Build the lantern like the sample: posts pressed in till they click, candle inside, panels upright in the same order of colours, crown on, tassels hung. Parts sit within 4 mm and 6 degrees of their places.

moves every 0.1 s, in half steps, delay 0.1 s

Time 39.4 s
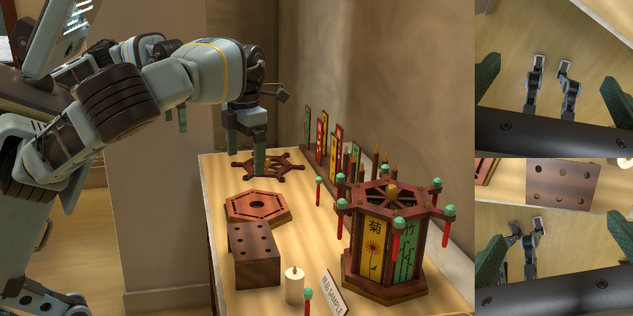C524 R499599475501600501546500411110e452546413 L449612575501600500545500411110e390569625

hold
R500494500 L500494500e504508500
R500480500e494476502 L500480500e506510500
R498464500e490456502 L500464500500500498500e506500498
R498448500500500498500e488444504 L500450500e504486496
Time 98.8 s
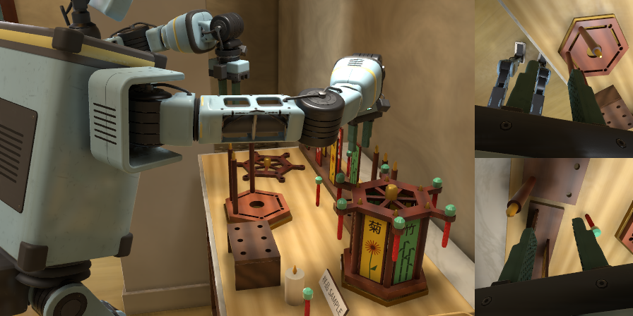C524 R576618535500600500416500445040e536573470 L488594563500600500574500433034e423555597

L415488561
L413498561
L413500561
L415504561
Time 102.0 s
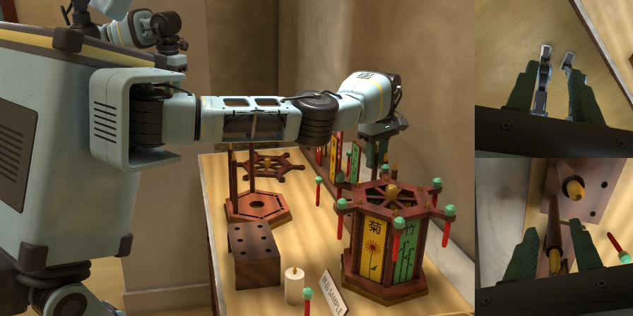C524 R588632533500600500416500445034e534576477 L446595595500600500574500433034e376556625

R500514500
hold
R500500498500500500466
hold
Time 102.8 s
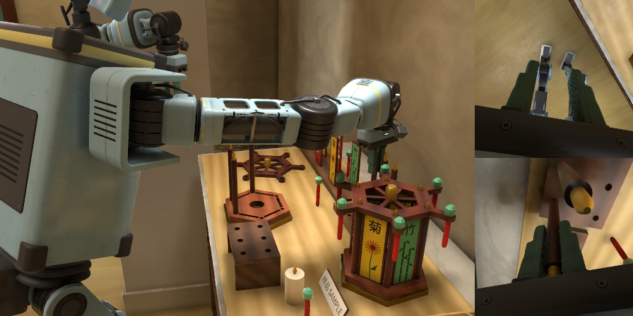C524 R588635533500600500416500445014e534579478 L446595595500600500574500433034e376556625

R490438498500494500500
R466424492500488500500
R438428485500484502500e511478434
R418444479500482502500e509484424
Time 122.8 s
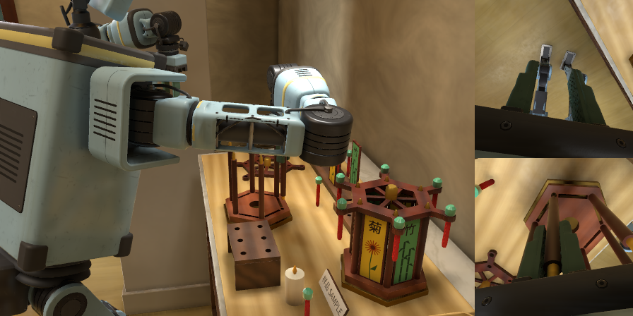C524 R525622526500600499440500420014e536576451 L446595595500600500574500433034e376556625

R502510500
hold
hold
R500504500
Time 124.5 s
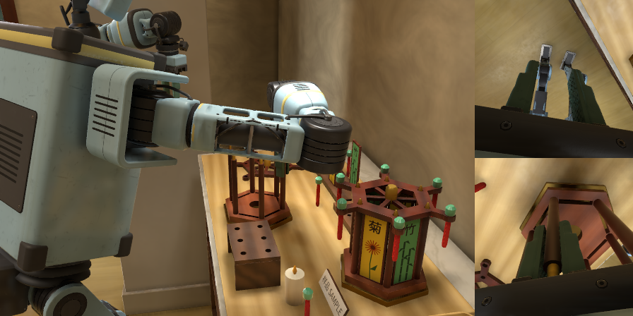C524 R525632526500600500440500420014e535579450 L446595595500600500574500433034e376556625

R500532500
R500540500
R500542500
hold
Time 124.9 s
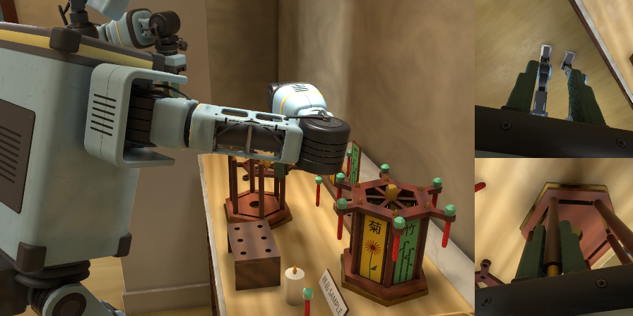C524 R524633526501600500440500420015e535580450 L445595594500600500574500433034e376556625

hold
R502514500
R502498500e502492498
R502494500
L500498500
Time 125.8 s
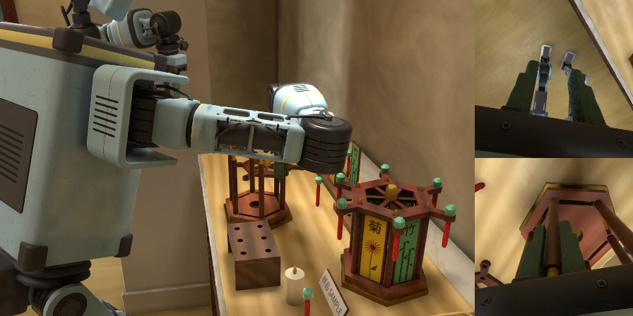C524 R524633526500600500440500420014e535579450 L446595595500600500574500433034e376556625

R500494500498500502500
hold
R500496500
R500470500
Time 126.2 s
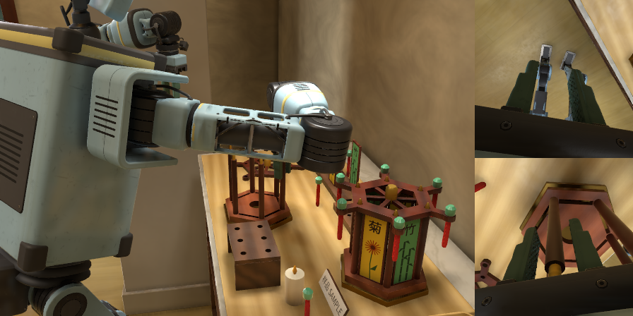C524 R525632526500600500440500420034e535579450 L446595595500600500574500433034e376556625

R500438500500498500500
R500412494500494500500
R500402486500490500500
R500410468500488500500
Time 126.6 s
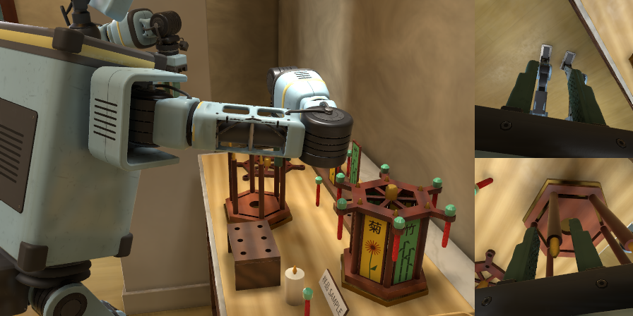C524 R525620526500600500442500419034e536575450 L446595595500600500574500433034e376556625

R499428446500488500500
R499458422500490500500
R499486404500490500500
R499500396498488502500
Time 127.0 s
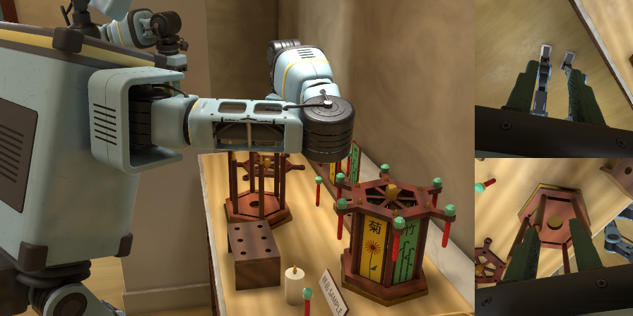C524 R524605515501600501449501414034e534569441 L446595595500600500574500433034e376556625

R499500394498488502530
R499500394498488500500
R499500394500488500500
R499502394500488500500
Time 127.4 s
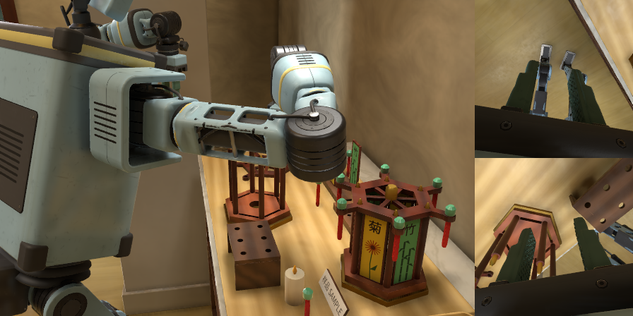C524 R524605492500600500457500410051e525567417 L446595595500600500574500433034e376557625

R499506394500488500500e411484399
R497514396498488502500
R497524400500488502500
R499538402500488500500
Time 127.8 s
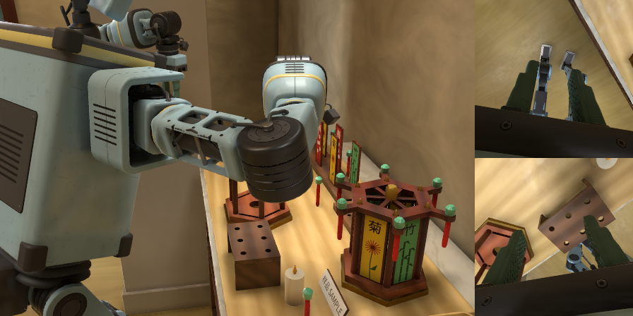C524 R524606470500600500465501406064e506563396 L446595595500600500574500433034e376557625

R499550408498488500500e403492443
R499566422498488500500e420496461
R501578436500488500500e438496473
R501588454500488500500e464496488
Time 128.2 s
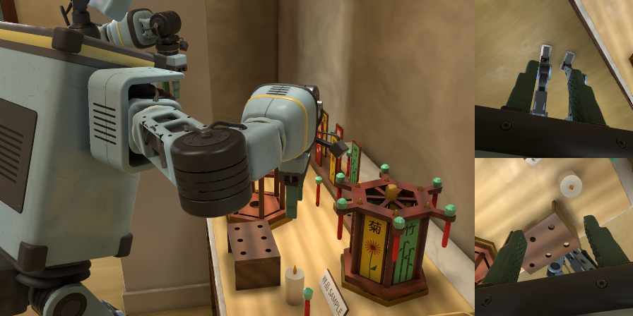C524 R523617450500600500474500404064e485561383 L445595595500600500574500433034e376557625

R500590470500490500500e488498496
R500576486500492500500e504502502
R500554494500494500500e510502504
R498530498
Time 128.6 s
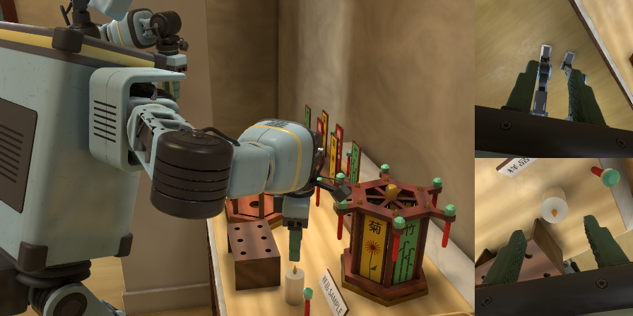C524 R523635443500600501481501402064e481560382 L446595595500600500574500433034e376556625

R500508500
hold
hold
R500526502
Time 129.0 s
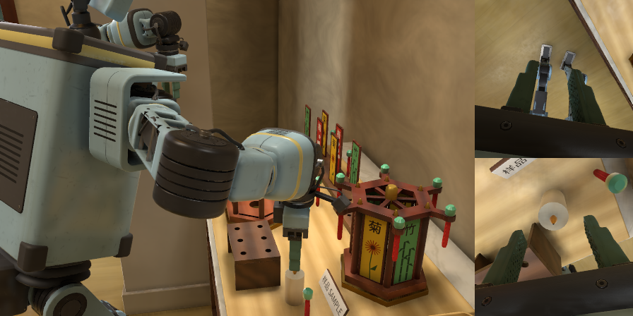C524 R523639443500600500482500402064e482560382 L446595595500600500574500433034e376557625

R500554502
R500566502
R500558500e524510508
R500536500e512514504
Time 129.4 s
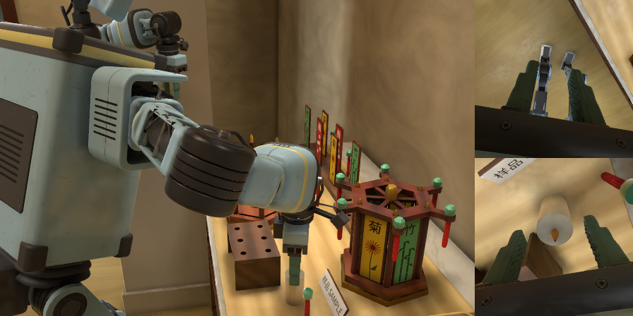C524 R523650443500600500482500402064e486561384 L446595595500600500574500433034e376557625

Re504508502
hold
R500498500500500498471
hold
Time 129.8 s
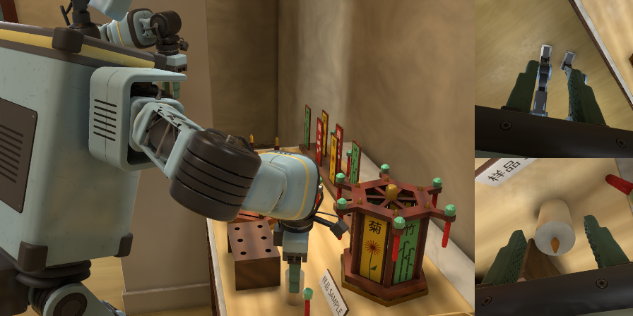C524 R523652443500600500482500402064e488563384 L446595595500600500574500433034e376556625

R500500500500500500500
hold
hold
hold
R500494500500500500495
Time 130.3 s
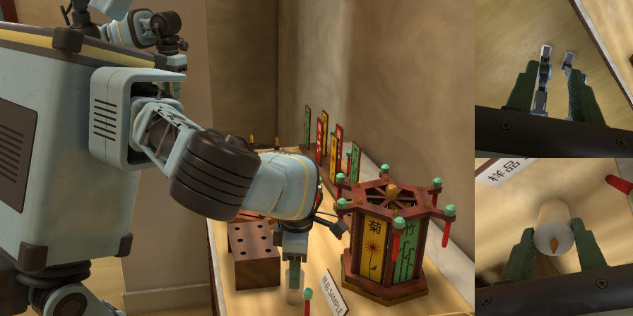C524 R523653443500600500482500402039e488563384 L446595595500600500574500433034e376556625

R500466500500498500500
R500432502500494500500
R498408504500492500500e468490488
R498396510500490500500e472494490
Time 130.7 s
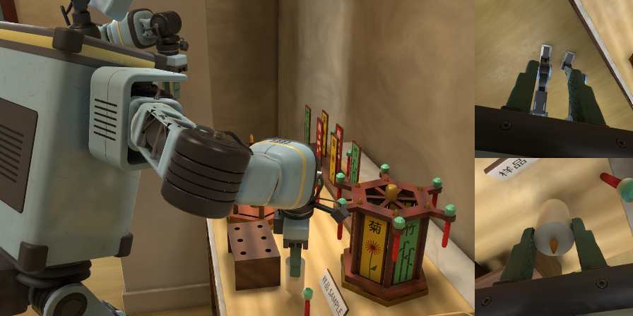C524 R523643444500600500485500401039e485561383 L446595595500600500574500433034e376556625

R498392516500488500500e486496496
R496394522500488502500e500500500
R496396530500490502500e518502506
R494400540500490500500e536504514
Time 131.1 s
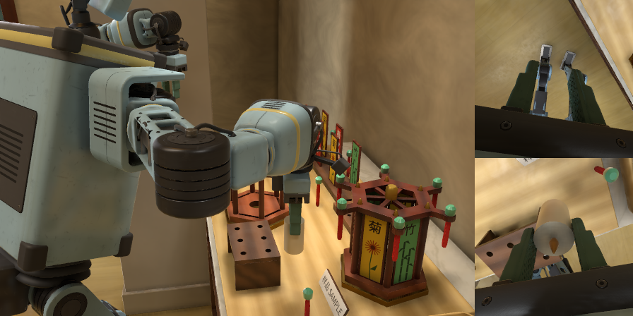C524 R522620447500600501493501400039e481560382 L446595595500600500574500433034e376556625

R491404552498488500500e558504523
R489410564500488500500e578504539
R487422576500488502500e595508553
R485434586500490502500
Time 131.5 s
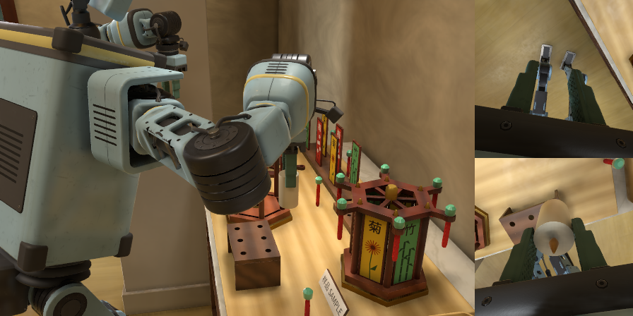C524 R520600459501600500501500400039e492561387 L446595595500600500574500433034e376556625

R485450596500490500500
R483464604500488500500
R481478608500488500500
R481490608500488500500
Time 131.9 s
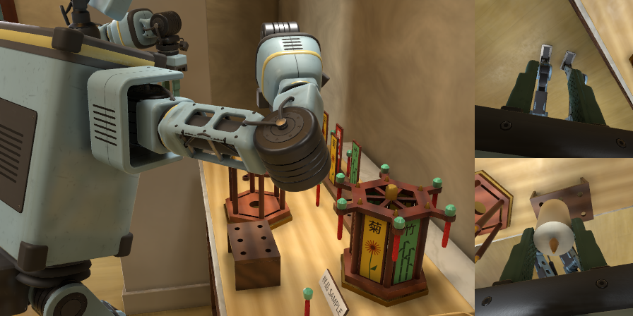C524 R517590479500600500510500400039e515563405 L446595595500600500574500433034e376556625

R481496608502490500500
R481500608502490500500e555506625
R481500610500488500500e543492619
R479502608500488500500e529474608
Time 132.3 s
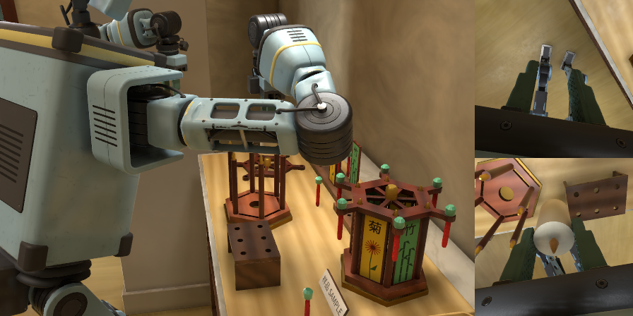C524 R513589503500600500518500402039e532565432 L446595595500600500574500433034e376556625

R479514606502488500500e517468594
R481528600502488500500e509480590
R485552588502490500500e505506578
R489576570502490500500
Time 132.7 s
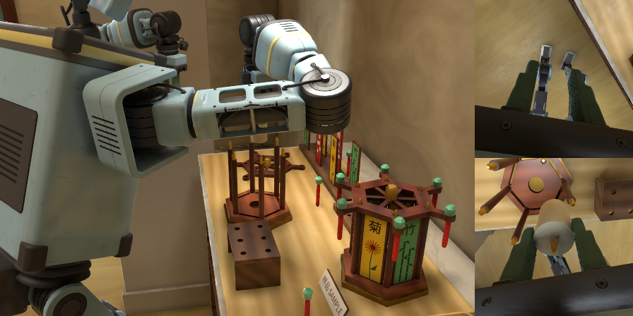C524 R509593525500600499526499403039e536560454 L445595595500600500574500433034e376556625

R493594546502488500500
R496604524500488500500
R498610508
R500610500502498500500
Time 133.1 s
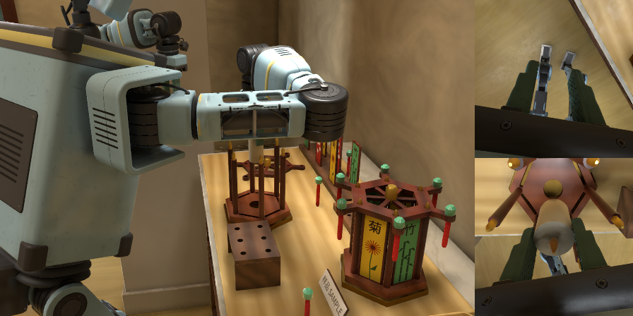C524 R507613534500600499533499406039e537568464 L446595595500600500574500433034e376556625

R500608496e496542488
R500602498e494544492
R500582498e494542496
R500558498
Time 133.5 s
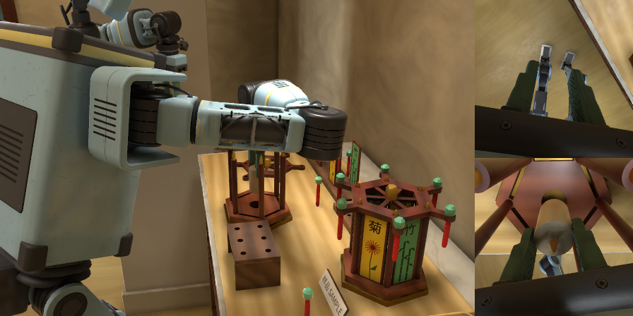C524 R507636534500600500534500406039e536578462 L446595595500600500574500433034e376556625

R500528500
R500508500
hold
hold
R500502500
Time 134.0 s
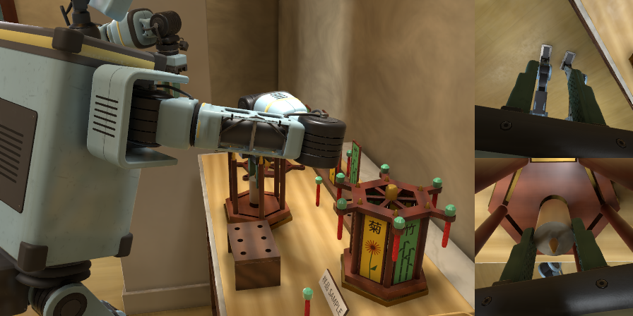C524 R507642534500600500534500406039e535583462 L446595595500600500574500433034e376556625

R500504500
R498508500
R500510502
R500512500
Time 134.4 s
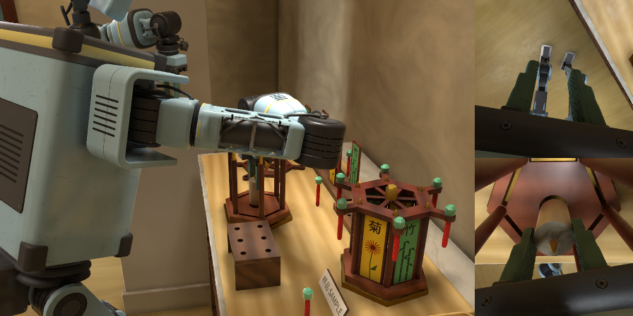C524 R507643534500600500534500406039e535583462 L446595595500600500574500433034e376556625

R500516500
R500524500
R500528500
R500520500
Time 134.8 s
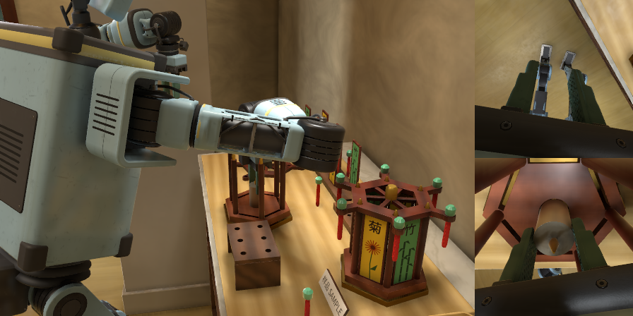C524 R507647534500600500534500406039e535585462 L446595595500600500574500433034e376556625

hold
hold
R498500500500500500513
hold
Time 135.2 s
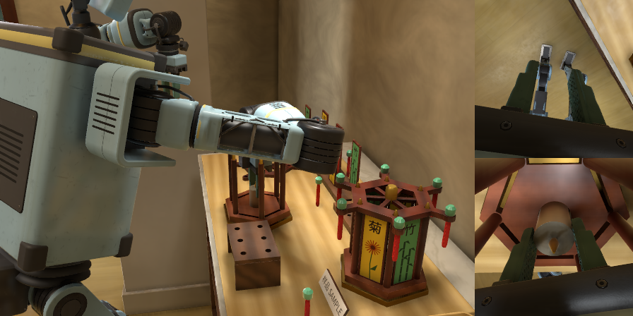C524 R507649534500600500534500406041e534586462 L446595595500600500574500433034e376556625

hold
hold
R500496500
R500476500
R502450500
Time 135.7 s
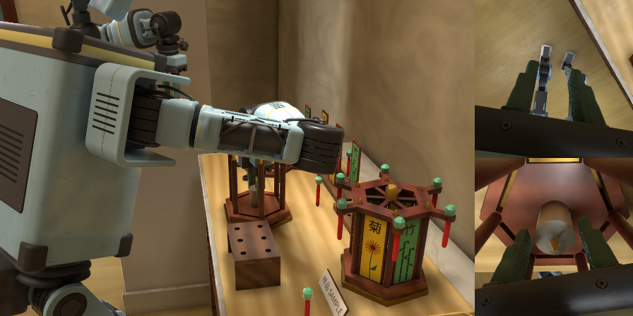C524 R507649534500600500534500406052e534586462 L446595595500600500574500433034e376556625

R502426500
R500410500
R500404500e506454504
R500404500e506452506
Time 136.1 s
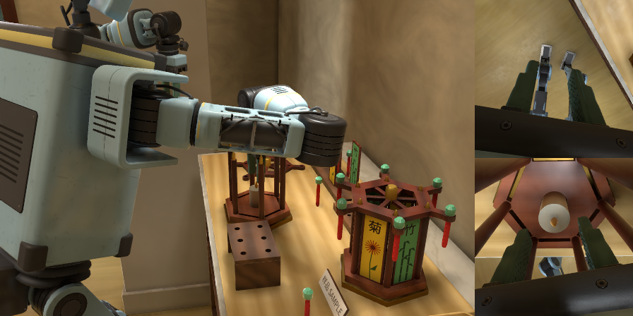C524 R507634534500600500534500406052e536581462 L446595595500600500574500433034e376556625

R502404500e504456508
R500408500e502460510
R500420502
R500438500
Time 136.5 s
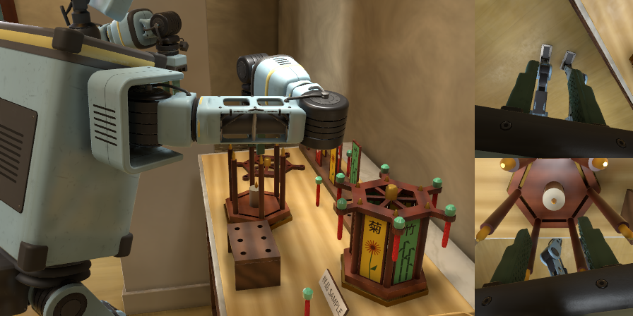C524 R507613534500600501534500406052e536571463 L446595595500600500574500433034e376556625

R500466500
hold
hold
hold
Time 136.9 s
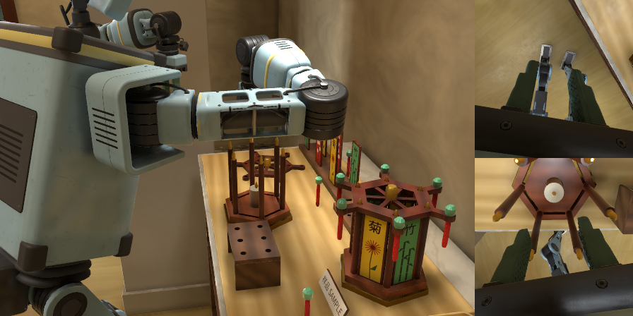C524 R507605534500600500534500406052e536567464 L446595595500600500574500433034e376556625

R500500500 B500501496
B500502488
B501503479
B501505471
B501506463
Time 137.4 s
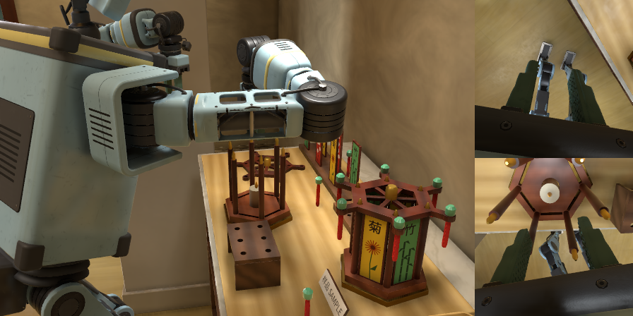C524 R508605531500600500531500405052e535567460 L448595594500600500572500431034e380556627

B502507455
B502509448
B502510441
B503511435
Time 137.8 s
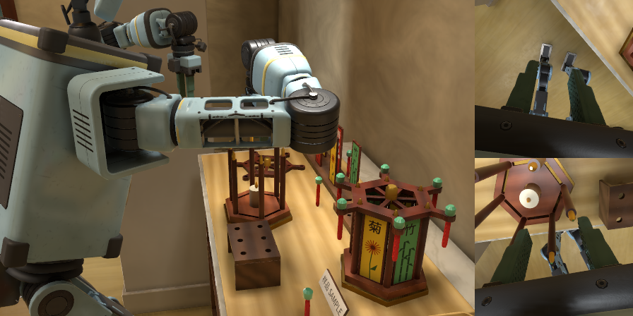C524 R510605519500600500518500402052e528567445 L459595589500600500563500422034e395556630

B503511430
B503512425
B503512422
B504513419
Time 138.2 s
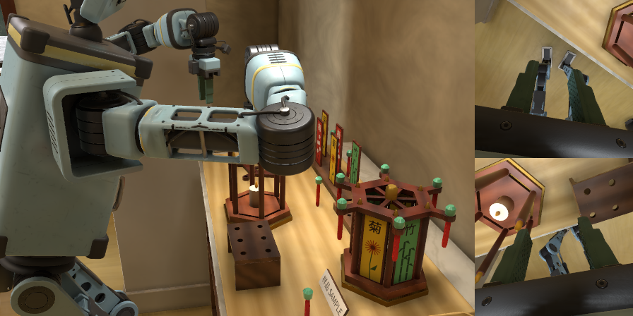C524 R510605499500600500497500400052e513567424 L475595579500600500545500411034e421556632

B504514418
B504514417
B503513416
B503513417
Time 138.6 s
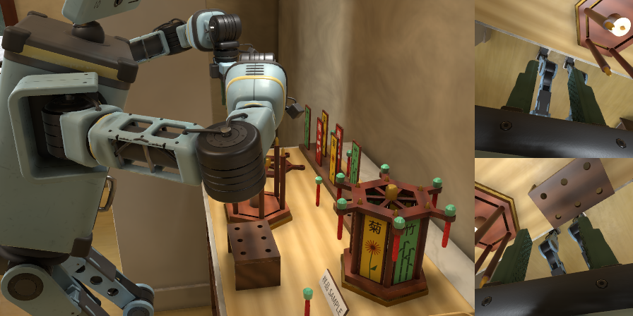C524 R506605477500600500473500404052e489567403 L490595562500600500522500402034e451556628

B503513419
B504513422
B504512426
B503511430
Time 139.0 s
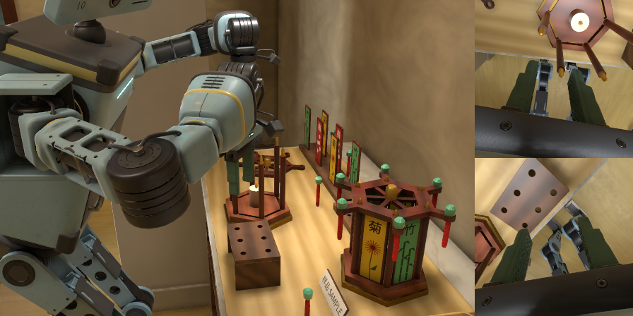C524 R495605456501600500451500413052e462567389 L501595543500600500498500400034e479556616

B502510436
B502510442
B502509447
B502507454
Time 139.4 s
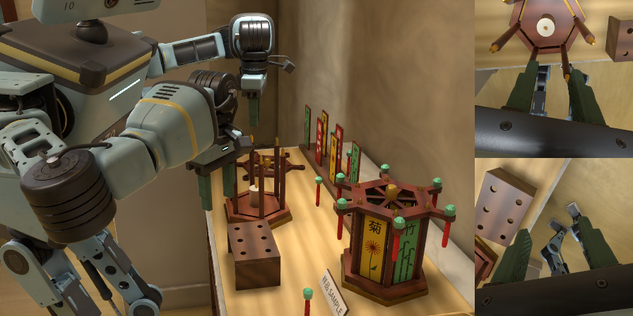C524 R484605442501600500435500424052e438567382 L506595526500600500478500402034e499556601

B501506463
B501505471
B501503479
B501502488
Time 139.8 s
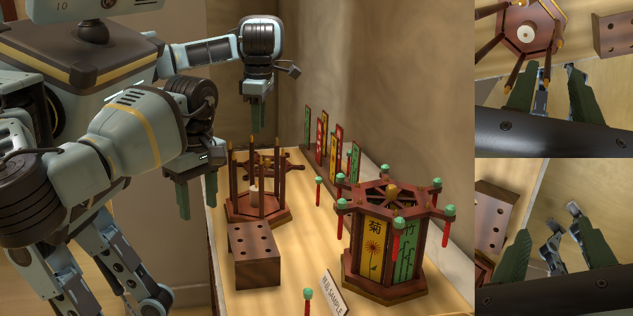C524 R476605435500600500426500432052e423567381 L508595515500600500467500406034e509556591

hold
hold
hold
hold
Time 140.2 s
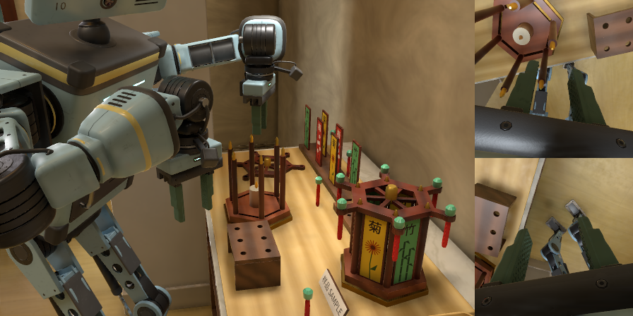C524 R474605433500600500425500434052e421567381 L509595513500600500465500406034e511556589

hold
L516492514500486500500
L530482530500472500500
L540482540500464500500
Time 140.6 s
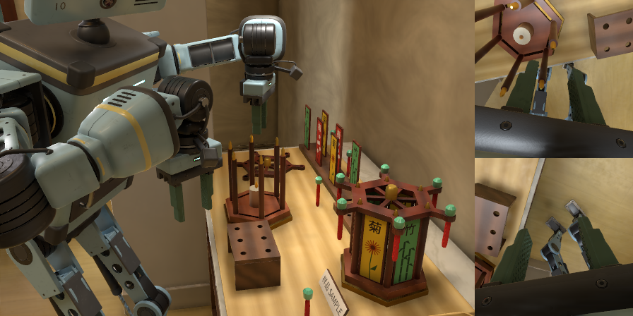C524 R474605433500600500425500434052e421567381 L510595514500600500469500405034e511556590

L544490543500462500500
L546496543500462500500
L545496545500462500500
L545496545502462500500
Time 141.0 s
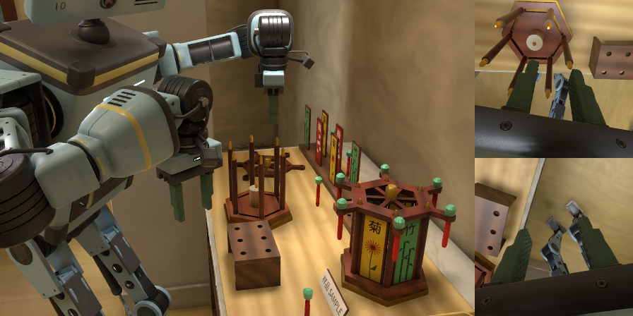C524 R474605433500600500425500434052e421567381 L519592523500600500496500400034e509556598

L543498545502462500500
L544500543500464498500
L545500545500464498500
L545498545500462500500e490496524
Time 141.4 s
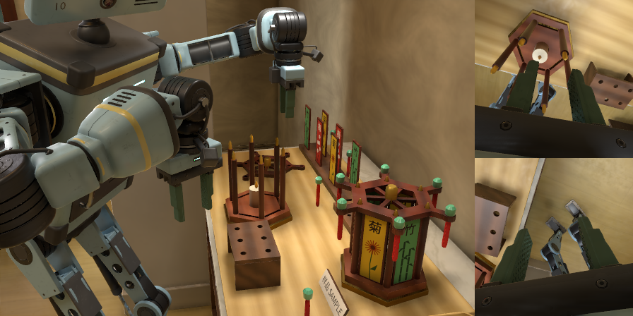C524 R474605433500600500425500434052e421567381 L528591532500600500524500403034e507556604

L543500545500462500492e490494522
L544500543500462500500
L546500543500462500500
L545504545502462500500
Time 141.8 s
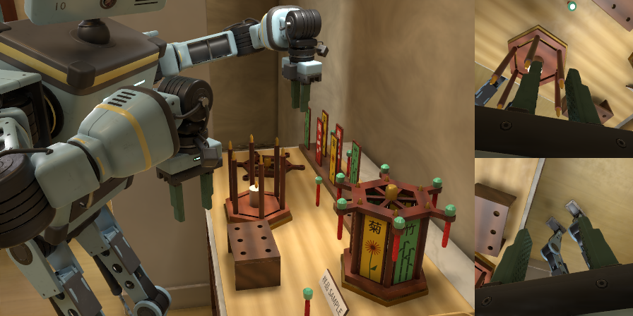C524 R474605433500600500425500434052e421567381 L538591542500600499550500413026e505556609

L545504545502464498500
L543506545500464498500
L544508543500462500500
L544512543500462500500
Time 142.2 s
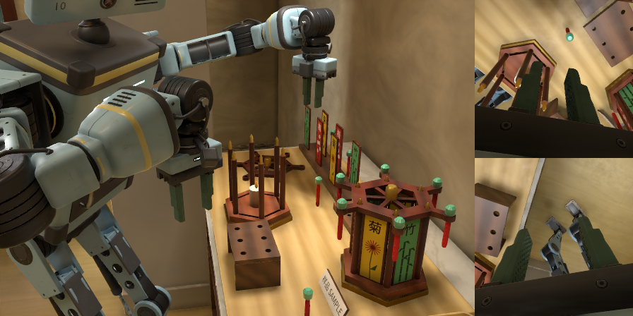C524 R474605433500600500425500434052e421567381 L548592551500600500572500430026e504557612

L544516543502462500500
L544520543502462498500
L542524538500464498500
L538530538500464500500
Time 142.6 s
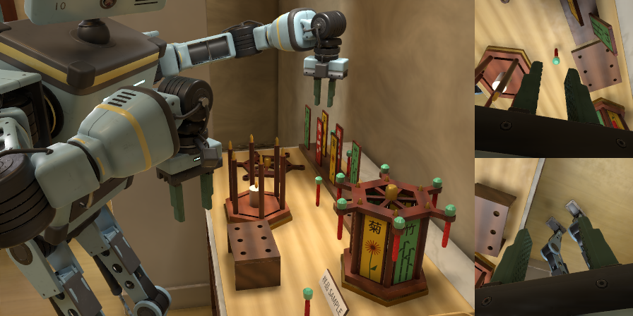C524 R474605433500600500425500434052e421567381 L557595560500600500589500454026e504558613

L536536536500462500500
L532544530500462498500
L526550526502462498500
L520554520502462500500
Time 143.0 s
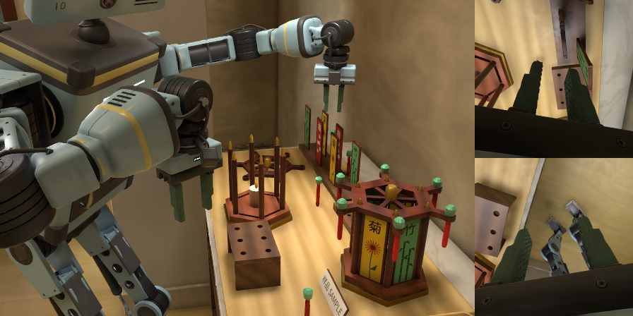C524 R474605433500600500425500434052e421567381 L565603568500600500598500480026e504561613

L514556514500464500500
L508554508500470500500e500514502
L504548504500476498500
L502528500500486498500
